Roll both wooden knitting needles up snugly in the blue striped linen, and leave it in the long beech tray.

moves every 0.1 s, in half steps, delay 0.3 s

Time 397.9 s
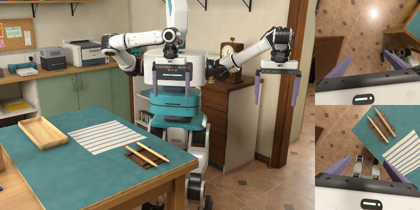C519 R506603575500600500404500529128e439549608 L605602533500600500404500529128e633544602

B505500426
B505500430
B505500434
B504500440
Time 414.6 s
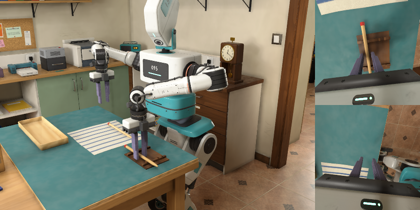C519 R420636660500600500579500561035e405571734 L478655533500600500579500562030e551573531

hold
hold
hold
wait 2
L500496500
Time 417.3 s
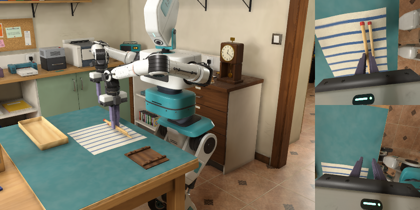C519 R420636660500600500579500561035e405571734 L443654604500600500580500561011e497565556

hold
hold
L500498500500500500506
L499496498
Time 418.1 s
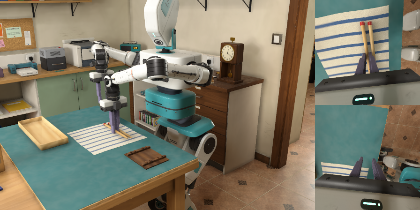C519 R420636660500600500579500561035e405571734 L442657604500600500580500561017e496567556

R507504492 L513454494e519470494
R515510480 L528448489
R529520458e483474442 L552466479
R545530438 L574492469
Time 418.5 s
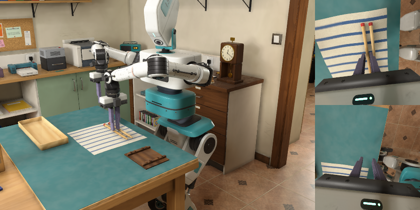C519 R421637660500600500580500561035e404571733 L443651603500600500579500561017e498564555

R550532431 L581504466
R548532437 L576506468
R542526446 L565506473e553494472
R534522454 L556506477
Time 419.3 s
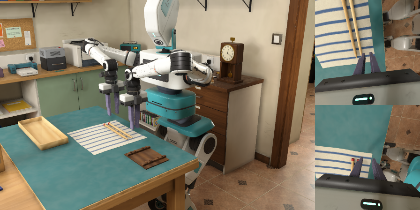C519 R436647639500600500579500561035e398564703 L469648593499600500580501561017e520559542

R500500500
R500500500
R500502500 L500502500500500500519
R500510500 L503510501
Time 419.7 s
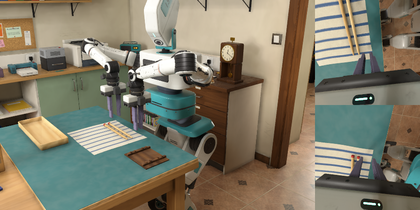C519 R438648636500600500580500561035e398563697 L472648591500600500579500561017e524560540

R503520501 L503520503
R503528501 L506528504
R503530501 L506532504
R503528501 L505528502
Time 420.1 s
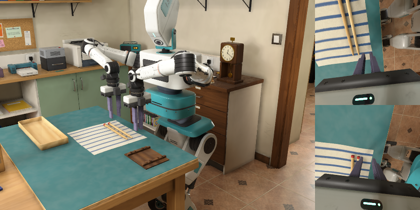C519 R438650636500600500580500561035e398564697 L472650591500600500579500561017e523560540

R503526501 L503524501
R500520500 L500518500
R500512500 L500514500e495500502
R500506500
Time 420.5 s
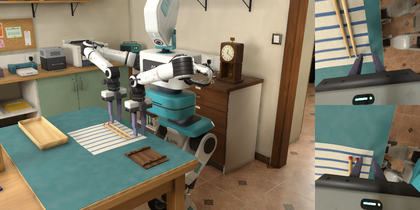C519 R439656636500600500580500561035e397567695 L474656592500600500580500561036e522563540

hold
L500504500
L500504500501500497500
hold
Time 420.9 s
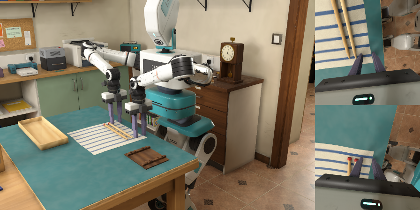C519 R439658636500600500579500561035e397568694 L474658592499600500580501561036e521564540

hold
R500504500500500500496 L500504500500500500496
hold
hold
hold
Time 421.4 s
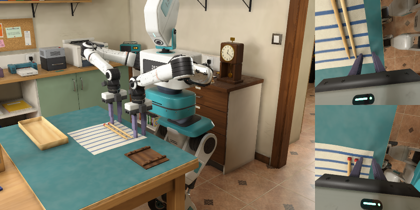C519 R439658636500600500579500561035e397568694 L474658592500600500580500561036e521564540

R499504498500500500496 L503504501501500497496
hold
R498504501500500500496 L503504501502500499496
hold
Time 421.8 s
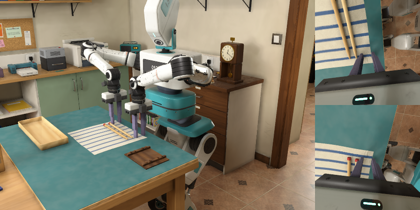C519 R439658636500600500579500561028e397568694 L473658592499600499580501561028e520564540

R500504500500500500496 L503504501501500497496
hold
R498504501500500500496 L502504499500500500496
L502504499500500500500
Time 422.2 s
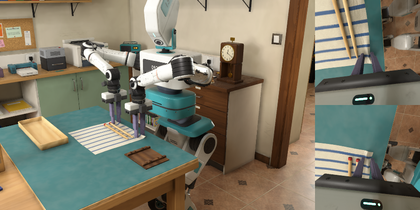C519 R439658636500600500579500561020e397568694 L473658592499600500580501561021e521564540

R500504500500500500496 L503504501501500497496
hold
R498504501500500500497 L501504502502500499497
L501504502500500500500
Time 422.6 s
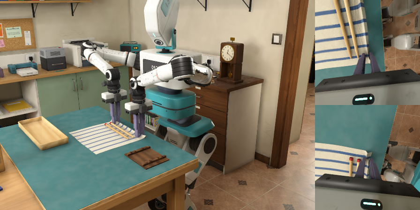C519 R439658636500600500579500561013e397568694 L473658592499600499580501561013e521564540

R500504500502500499497 L503504501499500498497
hold
R500504500500500500497 L500504500502500499497
hold
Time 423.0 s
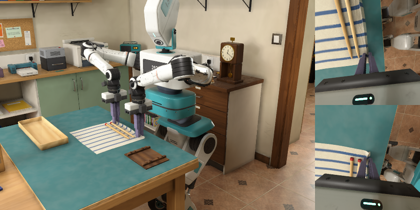C519 R439658636500600500579500561005e397568694 L474658592500600499580501561006e520564540

hold
hold
hold
R496492500507500490506 L498492496507500490506
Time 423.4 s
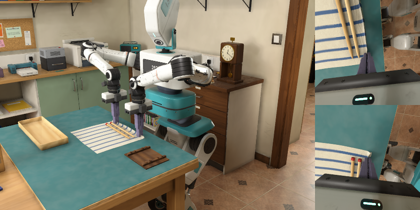C519 R439658636500600500579500561002e397568694 L474658592500600500580500561002e521564540

R495480498514500483500 L496480495513500481500
R491476495518502477500 L492476493518500477500
R490480493522500475500 L489478490519500474500
R487484491521500473500 L483484488519500474500
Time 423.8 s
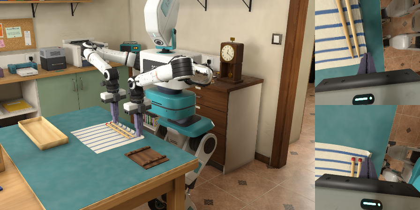C519 R438657635504600503579495561002e397568694 L473657592505600503579494561002e521564540

R484486490521500473500 L481488487519500474500
R483490488519500474500 L482490484521500473500
R480494485520500476500e503518457 L480494485521500473500e458526519
R479498483522500475500e506522449 L479498483519500474500
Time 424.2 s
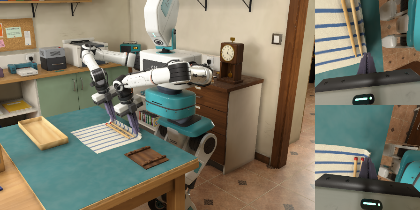C519 R436652634524595518576470558002e397571692 L470652589524596518576470558002e518568540

R477502484521500473500e508530444 L477502482517500475500
R474506481518500477500 L473508479517500475500
R473510479517500479500 L473512479518500477500
R477512482512500483500 L477512482512500483500
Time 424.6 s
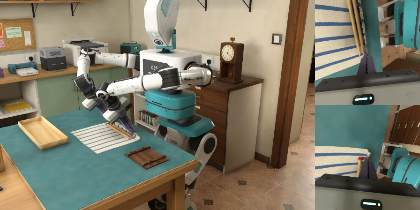C519 R431651630545583534566444550002e398577680 L465651585544583534566444550002e506577545

R483512486508500490500 L483512486507500490500
R490508493
L497504497
hold
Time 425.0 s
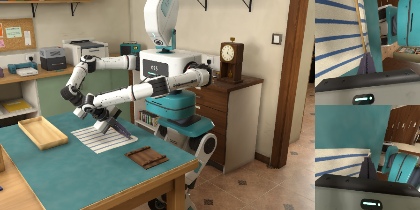C519 R426653626555572542557431544002e400585669 L460653582555572542557431543002e496586553

L500500500500500500500
hold
R500500500500500500512 L500500500500500500512
hold
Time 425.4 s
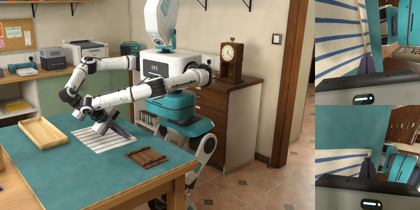C519 R426654626555572542557431544002e401585669 L460654581555572542557431544002e495587553

hold
hold
hold
hold
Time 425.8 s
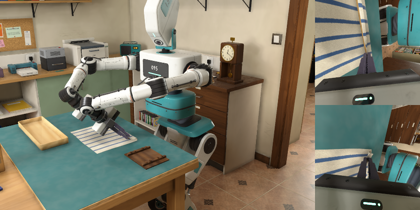C519 R426654626555572542557431544014e401585669 L460654581555572542557431544008e495587553

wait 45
L500498500
R495498498 L496498495
R481498487 L483498486
R470494476498500501500 L470496476499500503500
R465484472493500510500 L464484473493500510500
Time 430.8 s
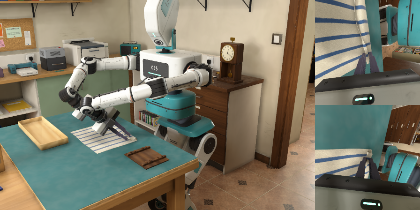C519 R426654626555572542557431544014e401585669 L460654581555572542557431544014e495587553

R469472475488500517500 L467472475486500517500
R483464486484500523500 L481464487481500522500e524444476
R494468496483500521500 L496468495483500521500e540438467
R500480500491500513500 L500480500
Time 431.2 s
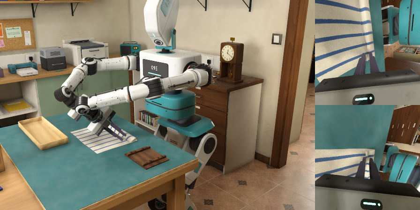C519 R420652622553574541559433545014e402584665 L454652577553574540559433545014e492587557

R500494500497500503500 L500494500
L500502500
L500502500500500500500
hold
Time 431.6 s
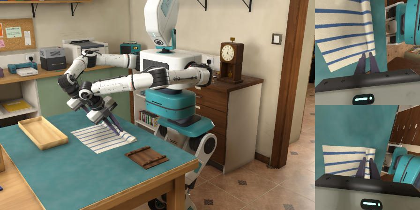C519 R418645620542585532568447551014e400576671 L452646575542585532568447551014e497577552

R506500499498492501540 L508496494497500503500
R522498495488468503540 L529488476492500510500
R536494488478444505540 L550478455487500519500
R544490485473432508540e508474490 L564470443481500526500
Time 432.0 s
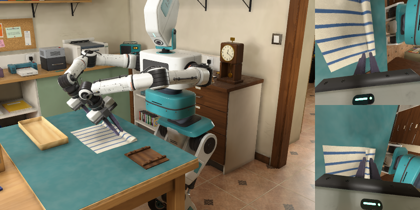C519 R418646620542585532567447551014e400576671 L452646575542585532567447551014e497577552

R546492481470428507540e509472491 L571466437480500529500
R546494481470426507540e507476492 L573466438480500529500e635458459
R548498480472426506540 L571468439479500527500e634470470
R547504479472428506540 L567470444480500524500e623484482
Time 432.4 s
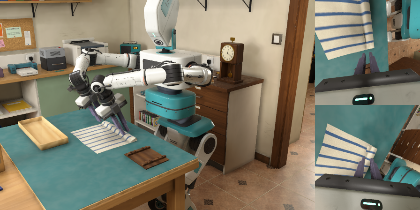C519 R426644617524592532540461583042e402571670 L463641565528594521575466557014e522566539

R549510478470428507536 L557474452483500521500
R550514475470428507500 L546478462488500517500
R548516476475432507500 L533482472490500511500
R542516481478442505500 L515492484
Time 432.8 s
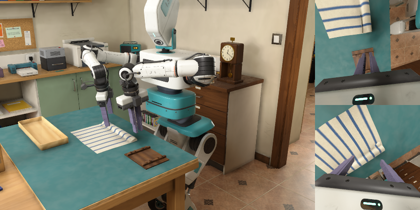C519 R435644613506598521495480598111e403569668 L477634553509599507579488560014e544562534

R533512485482456504500 L503498497
R516506493491478500500
R505502498497494499500
hold
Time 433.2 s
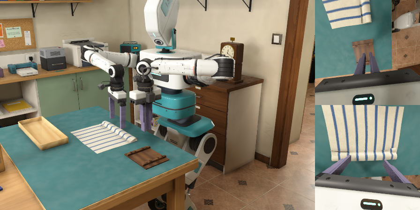C519 R446648608495600501448497585127e404569667 L484631547499600500579501561014e558563534

R498500501
hold
hold
R499512503
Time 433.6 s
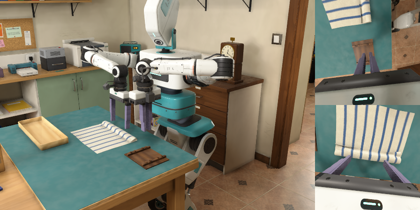C519 R448648607494600495439500579127e404570667 L484631547500600500579500561014e558563534

R500532504
R502536505
R502526504
R490514493
R477506482
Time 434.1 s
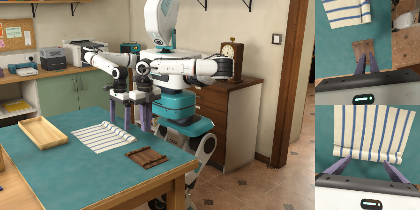C519 R448652608494600496439500579127e403571667 L484631547500600500579500561014e558563534

R467504475500502500500
R466504474500504500500
R466504474e500500500
R464504474499502498500
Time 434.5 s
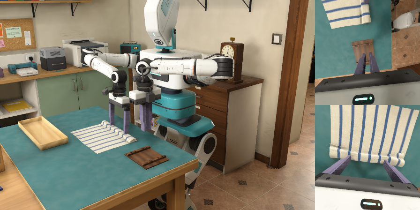C519 R445655606494600496439500580127e403573666 L484631547500600500579500561014e558563534

R474494481499502498500
R487482491500502500500
R496480495
hold
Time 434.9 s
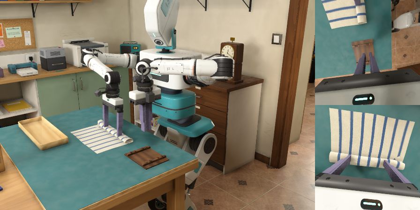C519 R438654601494600496441500581127e403574666 L484631547500600500579500561014e558563534

hold
hold
R527500521500496500500
R550502539500492500500
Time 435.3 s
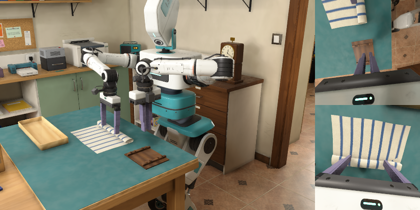C519 R436652599494600496442500581127e403572666 L484631547500600500579500561014e558563534

R537514529
R510524507500498500500
R486520489
R473506479500502500500
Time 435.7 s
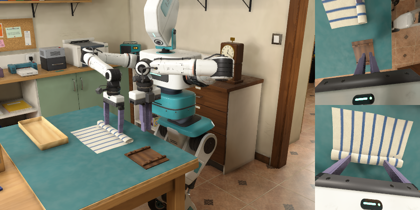C519 R442652604494600496439500579127e403572667 L484631547500600500579500561014e558563534

R467502475500504500500
R464504474499504498500
R464506474499504498500
R467504475
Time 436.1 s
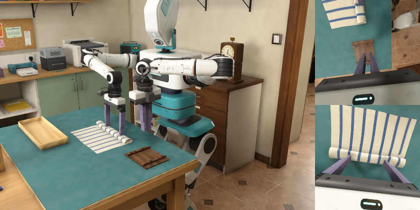C519 R440655602494600496439500579127e403574666 L484631547500600500579500561014e558563534

R477492484500502500500
R490478492
R497480497
hold
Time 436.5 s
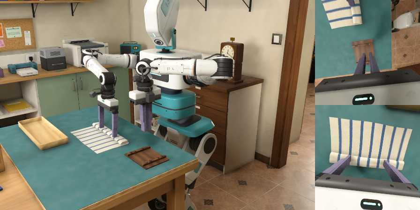C519 R433655597494600496441500581127e403575665 L484631547500600500579500561014e558563534

hold
hold
R530500522500496500500e500490504
R553504540500492500500e498488510
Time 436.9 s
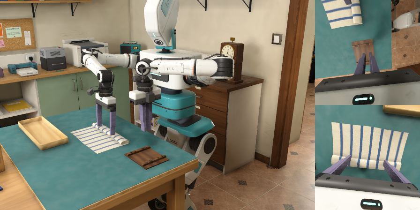C519 R432651596494600496441500581127e403574666 L484631547500600500579500561014e558563534

R537514529
R510524507
R486518489
R473506479500502500500
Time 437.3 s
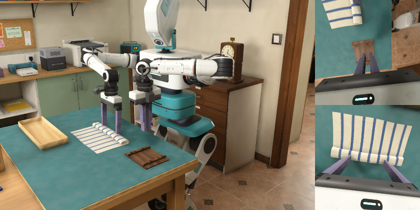C519 R439652601494600495439500579127e403572667 L484631547500600500579500561014e558563534

R467504475
R464504474499504498500
R464504474
R467502475500504500500
